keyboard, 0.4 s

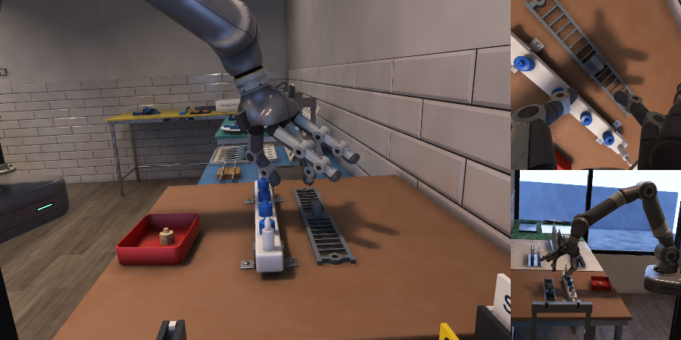R 55 190 676, 33 94 6, 69 -20 -69, 62, tips 0 -43 176, 30 125 156, 0 42 178, -30 125 157. Camera 296, -1 25 97, 100 5 0

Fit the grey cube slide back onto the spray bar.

> d10 f3 w9 k15 q39 l8
